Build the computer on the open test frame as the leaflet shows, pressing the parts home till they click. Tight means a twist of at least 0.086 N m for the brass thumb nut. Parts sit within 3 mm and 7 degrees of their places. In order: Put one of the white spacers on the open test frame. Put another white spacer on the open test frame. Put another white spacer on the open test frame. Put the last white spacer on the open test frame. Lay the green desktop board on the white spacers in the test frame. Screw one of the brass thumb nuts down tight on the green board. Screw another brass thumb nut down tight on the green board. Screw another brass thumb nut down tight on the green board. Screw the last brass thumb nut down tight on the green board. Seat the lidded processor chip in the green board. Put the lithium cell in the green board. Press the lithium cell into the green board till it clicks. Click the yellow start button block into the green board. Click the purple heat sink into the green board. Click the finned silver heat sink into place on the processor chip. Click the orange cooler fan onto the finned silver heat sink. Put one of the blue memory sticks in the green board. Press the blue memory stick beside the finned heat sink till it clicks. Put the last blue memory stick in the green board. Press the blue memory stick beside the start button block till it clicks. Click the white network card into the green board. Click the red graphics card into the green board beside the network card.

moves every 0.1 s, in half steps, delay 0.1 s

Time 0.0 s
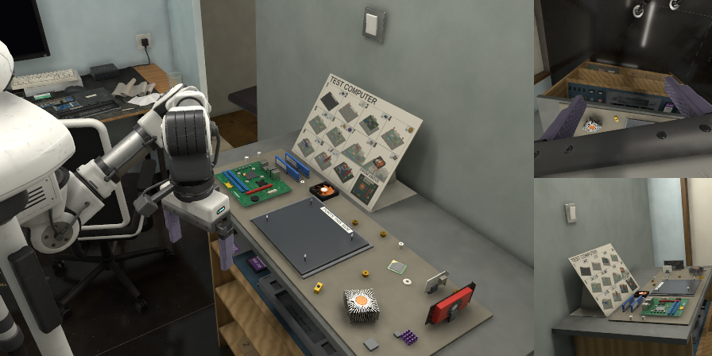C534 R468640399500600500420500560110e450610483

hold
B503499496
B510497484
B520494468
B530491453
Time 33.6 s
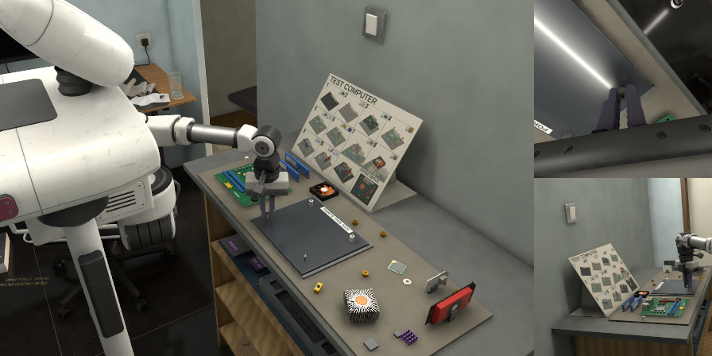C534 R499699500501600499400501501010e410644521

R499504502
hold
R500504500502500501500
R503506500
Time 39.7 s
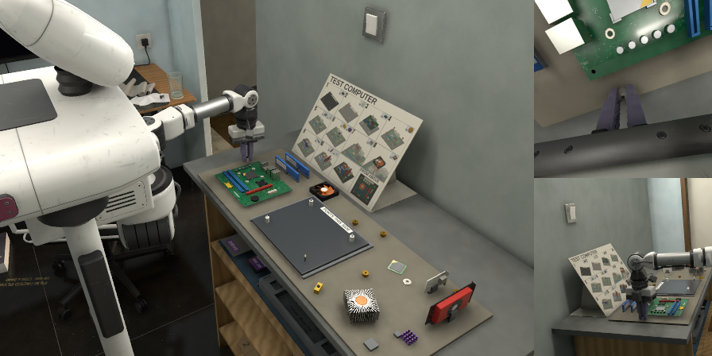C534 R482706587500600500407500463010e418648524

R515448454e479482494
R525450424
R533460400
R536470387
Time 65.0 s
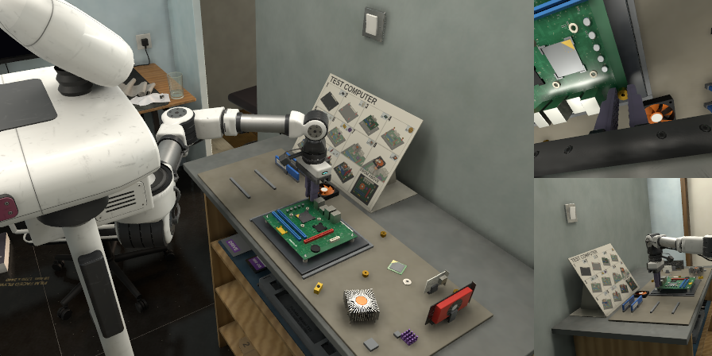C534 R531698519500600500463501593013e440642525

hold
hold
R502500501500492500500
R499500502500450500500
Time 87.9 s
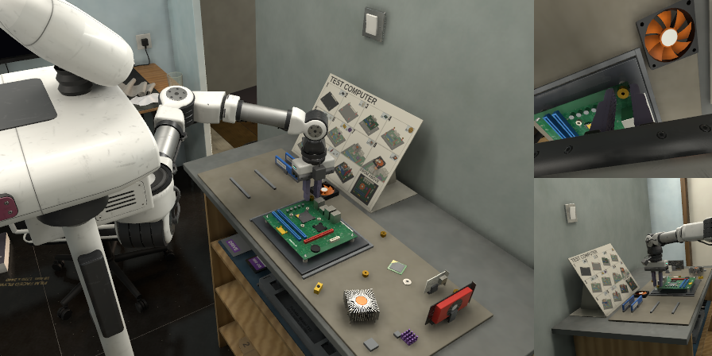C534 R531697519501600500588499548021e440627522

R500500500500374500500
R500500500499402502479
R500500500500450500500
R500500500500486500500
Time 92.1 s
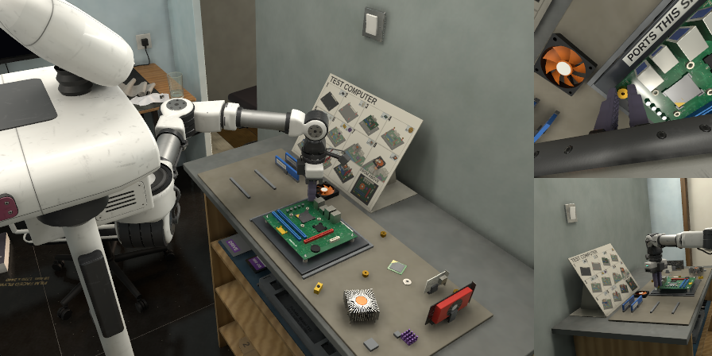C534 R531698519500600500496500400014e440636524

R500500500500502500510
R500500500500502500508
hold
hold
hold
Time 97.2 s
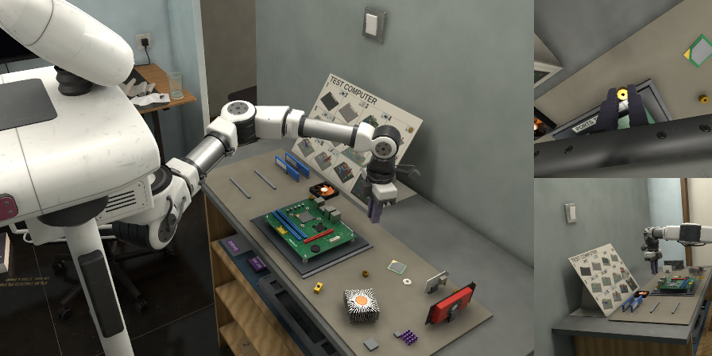C534 R566692488500600500528500404013e479632512

R406484514500416500500e411470528
R406490514499416502500e410470522
R406496514499416502500
R406498514500416500500
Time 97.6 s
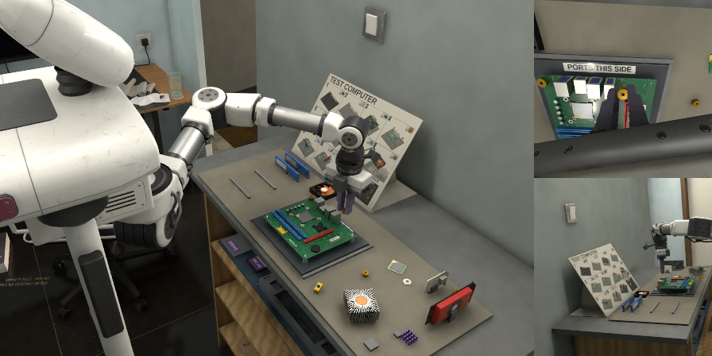C534 R547688492500600501577500436013e460625518

R406500514500416500500e408478508
R406502514499416502500e408506513
R409504514499416502500e406508509
R409506514500416500500
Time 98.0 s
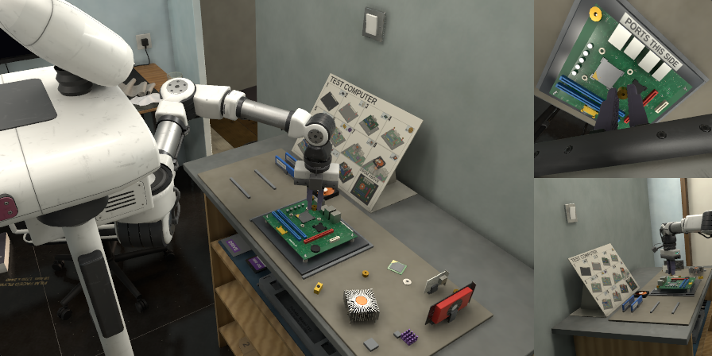C534 R527688495500600500600500491013e441621521

R409508514500418500500e403484489
R409514514500420500500e405514493
R418522513500426500500e413524492
R440528510499446502500
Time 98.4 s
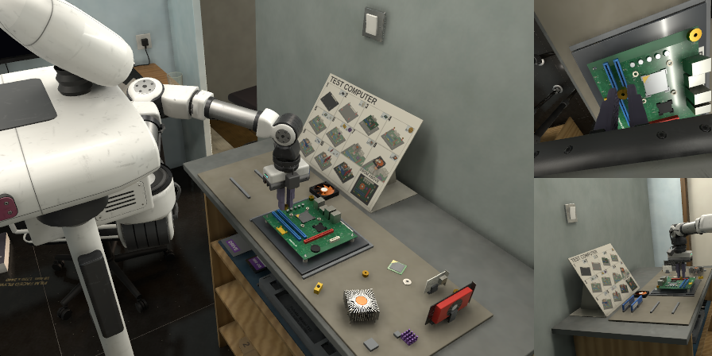C534 R508690498500600500587499549013e421621519

R465526506499468502500
R486516502500486500500
hold
R500500500
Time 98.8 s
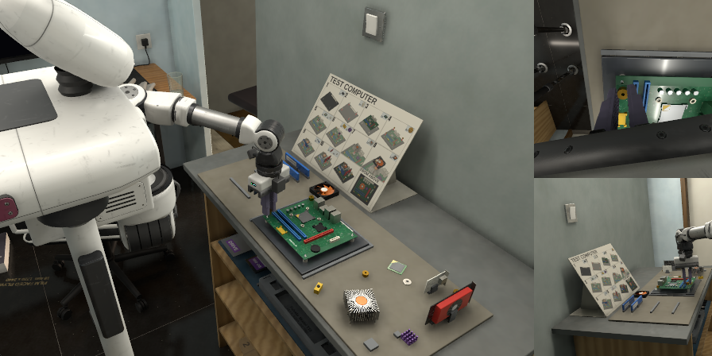C534 R500694499500600500571500571013e412624518

hold
hold
R498502503
R496504505
R495506506
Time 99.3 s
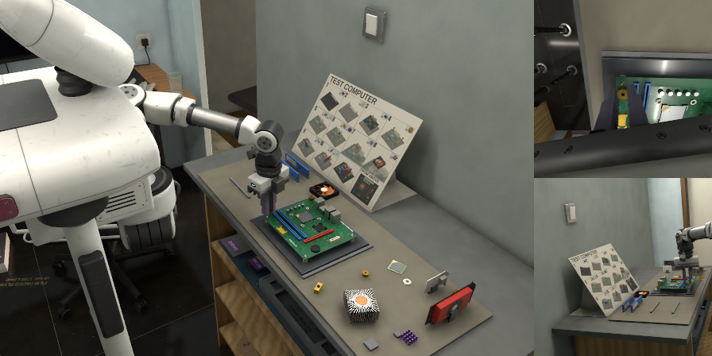C534 R499695499500600500571500571013e411624518

R494506505
R495506504
R499508502
R500508500
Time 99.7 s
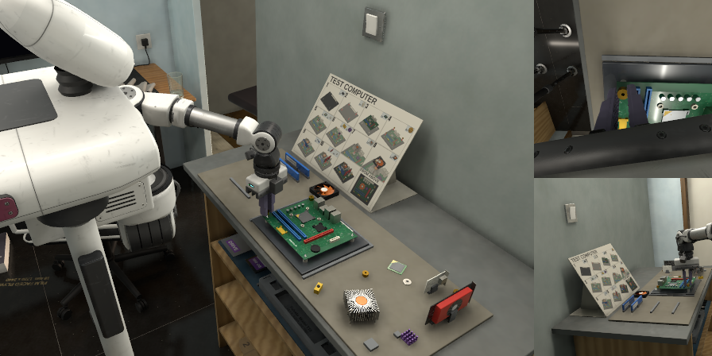C534 R498696500500600500571500571013e410624518

R500508500
R500506500
R500500500
hold
hold
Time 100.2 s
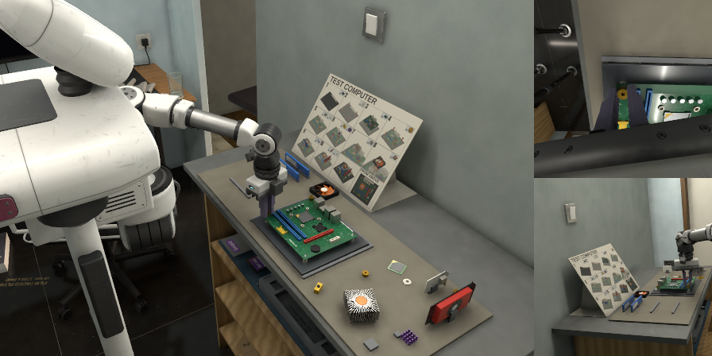C534 R498697500500600500571500571013e410625518

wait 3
R500500500500546500500
R500500500499594502500
R500500500499616502500
R500500500500618500500
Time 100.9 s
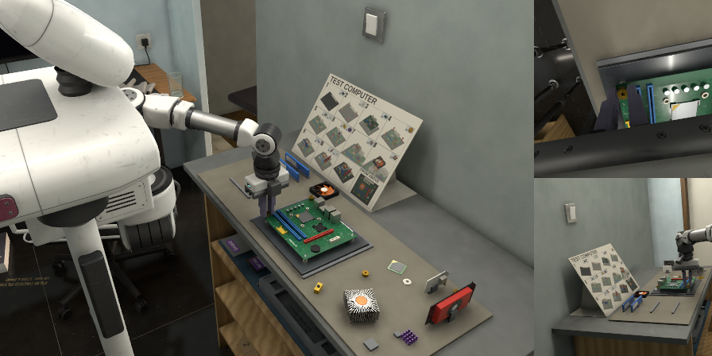C534 R498697500500600500589500545013e410627518

R500500500500618500500e500532507
R500500500499618502500
R500500500499618502500
R500500500499618502500
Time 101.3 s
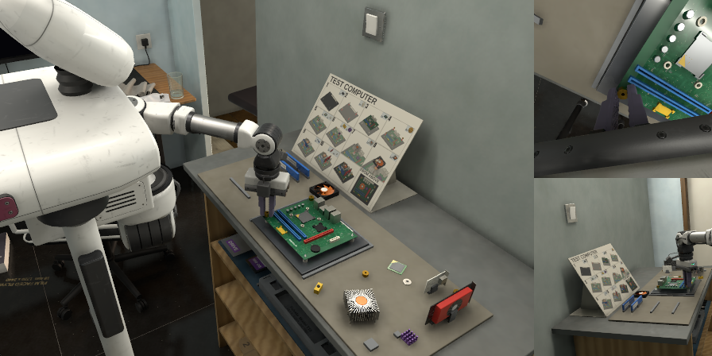C534 R498697500500600500593500463013e410633520

R500500500500618500500
R500500500499618502500e501530506
R500500500499618502500
R500500500497618500500
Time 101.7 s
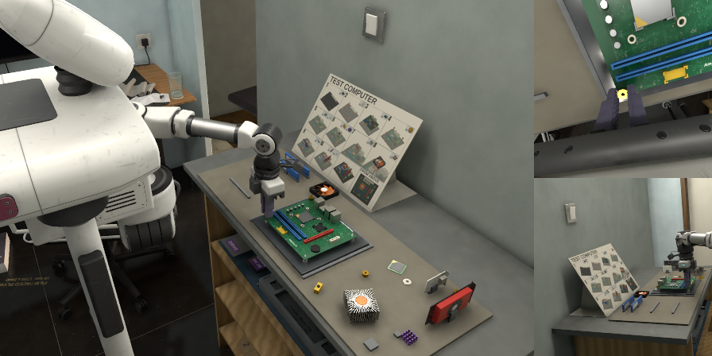C534 R498697500500600500533500406013e410638521

R500500500498618499500
R500500500498618499500
R500500500499620502500
R500500500499620502500
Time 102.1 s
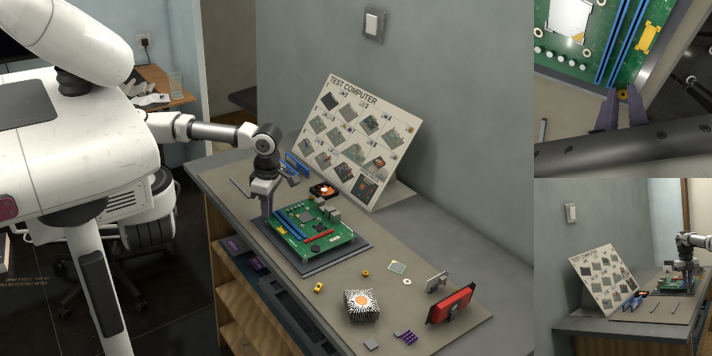C534 R498697500500600500451500413013e410642521

R500500500497618500500
R500500500497618500500
R500500500500618500500
R500500500500618500500e502518501
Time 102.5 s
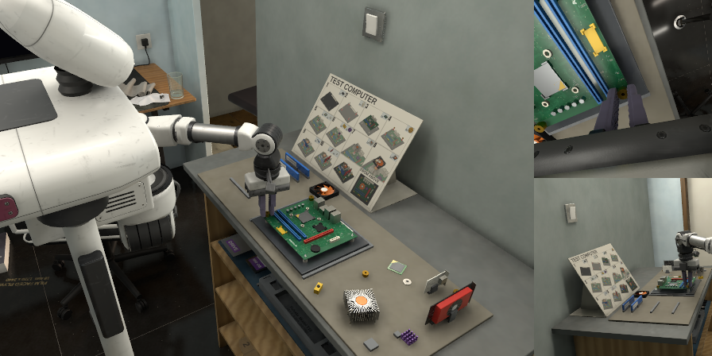C534 R498697500500600500402500480013e410645522

R500500500500618500500
R500500500500618500500
R500500500499618502500
R500500500499618502500
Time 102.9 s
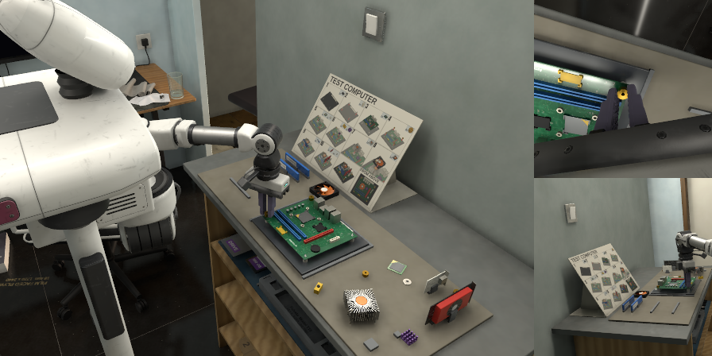C534 R498697500500600500420500560013e411648522

R500500500497620500500
R500500500498612499510
R500498500500572500507
R500498500500528500500
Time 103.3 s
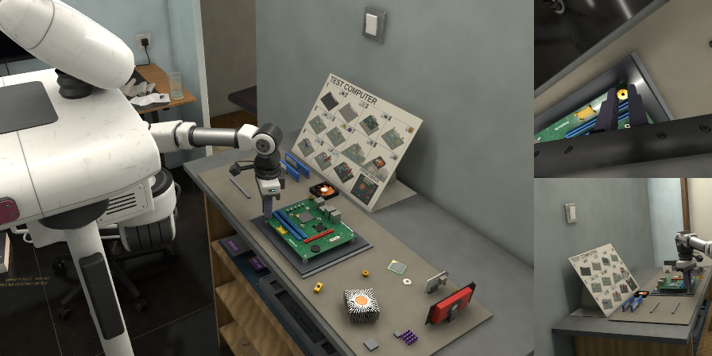C534 R498697500500600500491500600013e411651522

hold
R500500500500492500500
R500502500500450500500
R500502500501404498500e497494500
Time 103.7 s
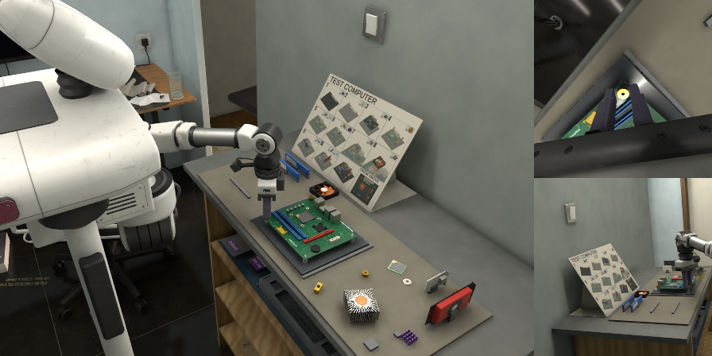C534 R498697500500600500502500600020e411651522

R500500500501380498500
R500500500500376500500
R500500500500374500500
R500500500500374500500
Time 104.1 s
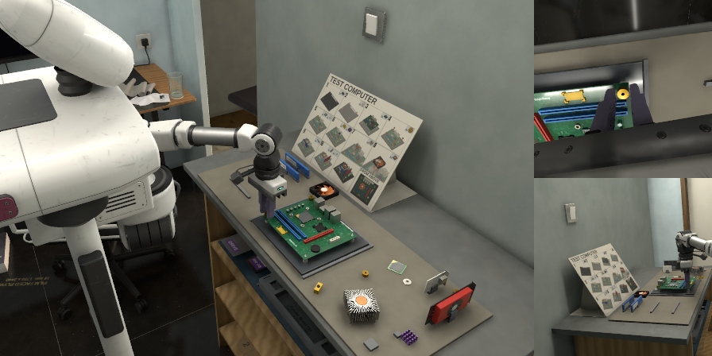C534 R498697500500600500432500573020e411649522

R500500500500376500500e498488499
R500500500500376500500
R501500498500374500500
R500498500500374500500e498486499
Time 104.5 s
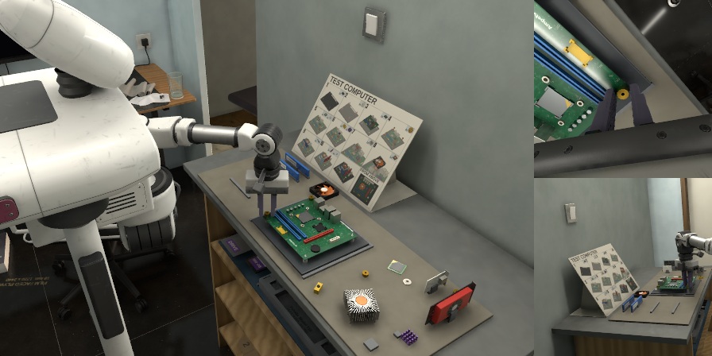C534 R498697500500600500400500492020e411646522

R500500500501376498500
R500500500501376498500
R500500500500376500500
R500500500500374500500
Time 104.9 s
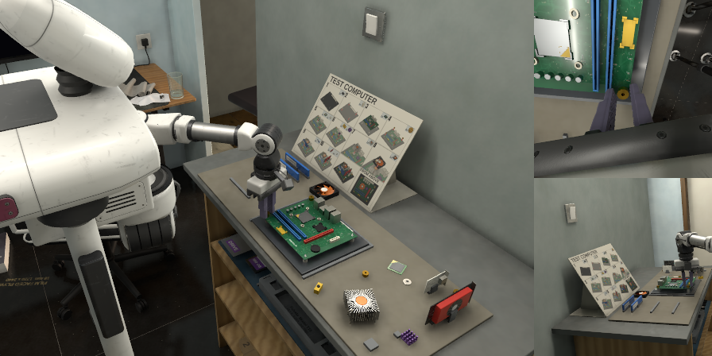C534 R498697500500600500444500417020e410642521

R500500500500374500500
R500500500500376500500e500482497
R499500502500376500500
R500500500500374500500
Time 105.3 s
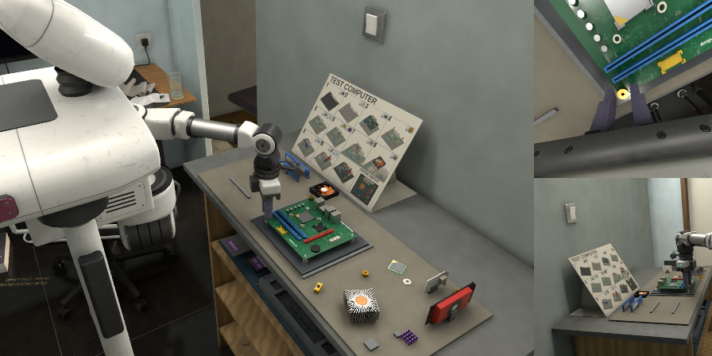C534 R498697500500600500530500405020e410638521

R500498500502374501500
R500500500502376501500e502476497
R500500500500376500500
R500500500501376498500
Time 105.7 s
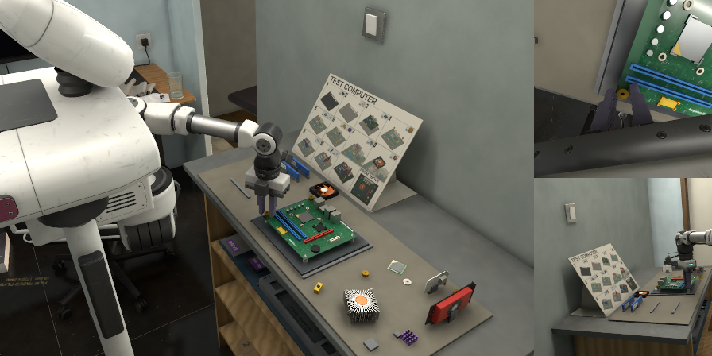C534 R498697500500600500593500464020e410632520

R500500500501374498500
R500500500500374500500
R500500500500374500500e502476494
R500500500500384500479
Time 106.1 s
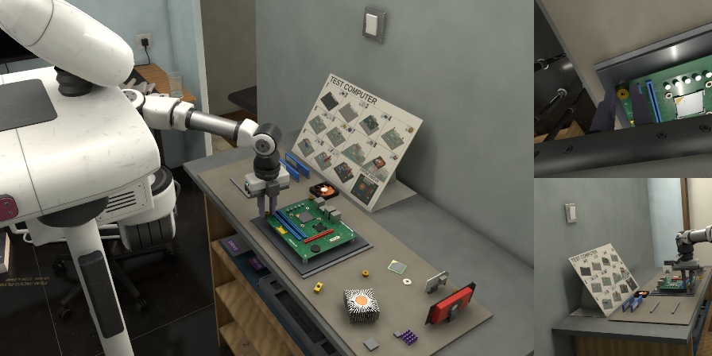C534 R498697500500600500586500551020e410626518

R500500500500426500500
R500498500500470500500
R500500500
hold
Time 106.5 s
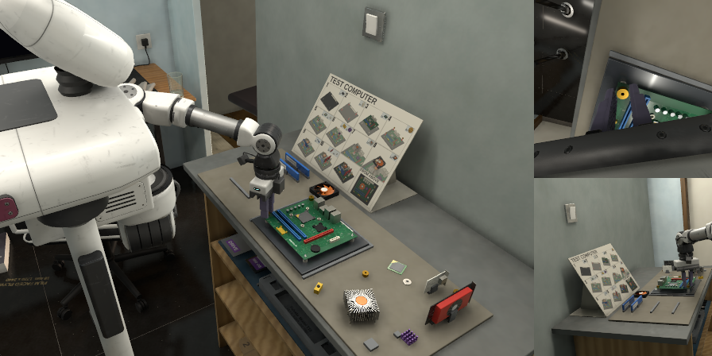C534 R498697500500600500546500589015e411623517

hold
hold
hold
R500500500500550500500
R500500500500600500500
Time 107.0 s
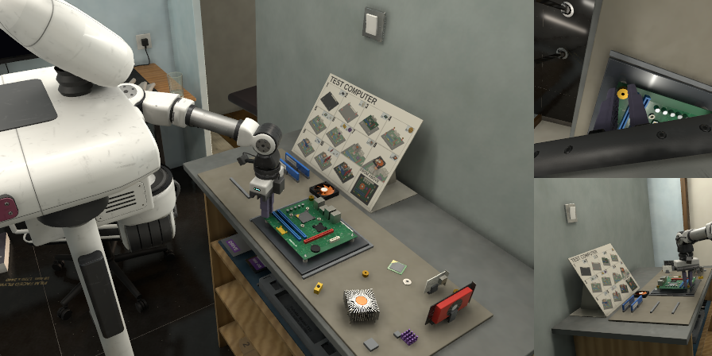C534 R498697500500600500548500588014e411623517

R500500500500624500500
R500500500500624500500
R500500500499624502500e498534509
R500500500499626502500
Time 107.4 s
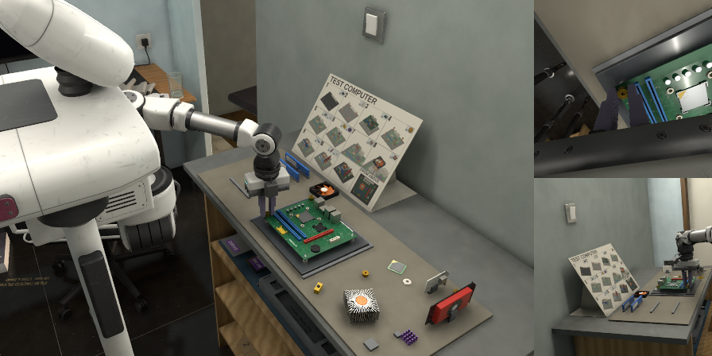C534 R498697500500600500598500520014e410628519

R500500500499626502500
R500500500500624500500
R500500500500624500500
R500500500500626500500
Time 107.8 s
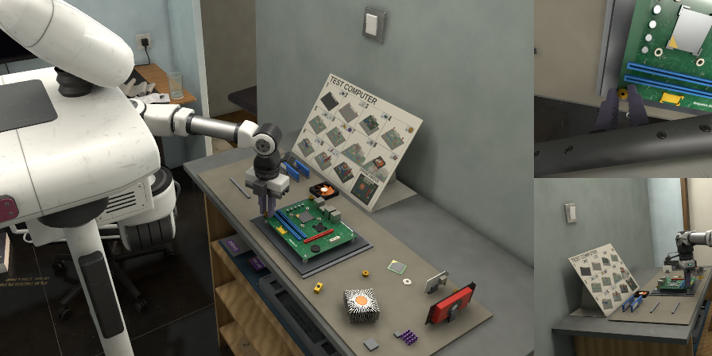C534 R498697500500600500576500436014e410634520

R500500500500626500500e499526504
R500500500499624502500
R500500500499624502500
R500500500500626500500
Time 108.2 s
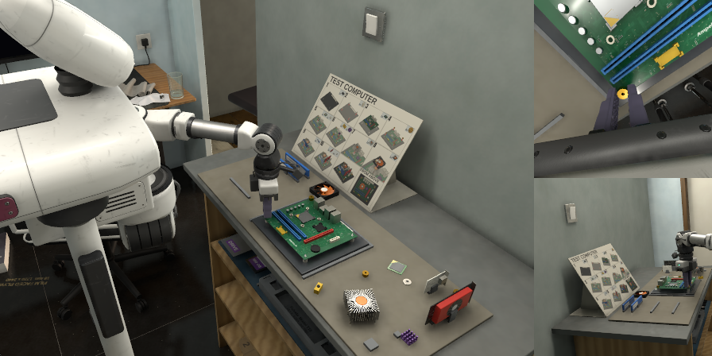C534 R498697500500600500497500400014e410639521

R500500500498626499500e499524502
R500500500497624500500
R500500500499624502500
R500500500500626500500
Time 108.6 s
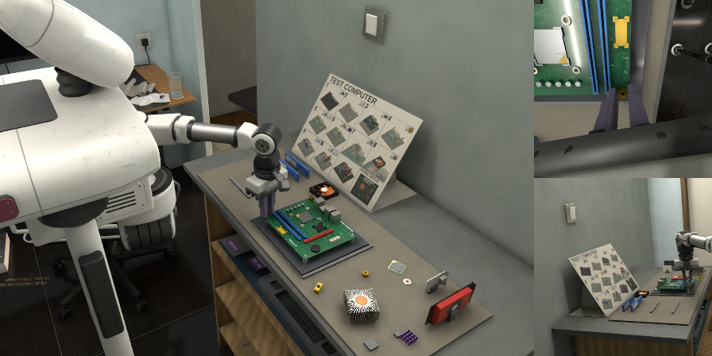C534 R498697500500600500420500440014e410643521

R500500500500626500500
R500500500499624502500e503520502
R500500500499624502500
R500500500500626500500
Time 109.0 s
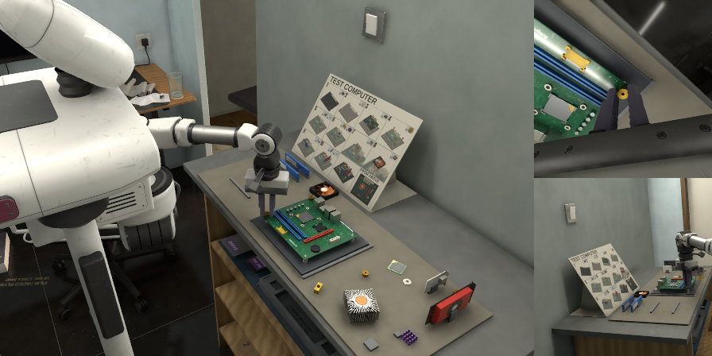C534 R498697500500600500403500525014e410647522

R500500500500626500500
R500500500500624500500
R500500500500624500500
R500500500500618500510
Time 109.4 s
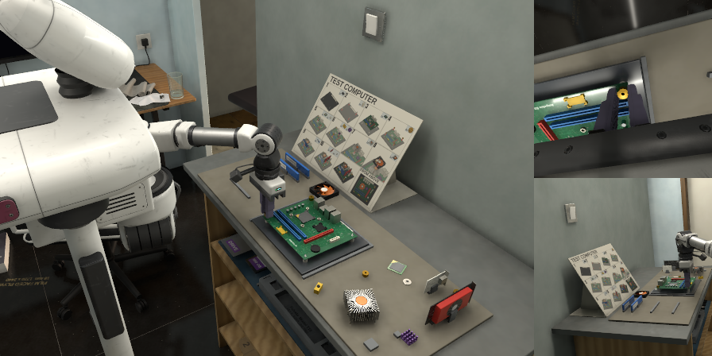C534 R498697500500600500459500591014e411650522

R500500500499576502506
R500500500499530502500
hold
R500500500500492500500
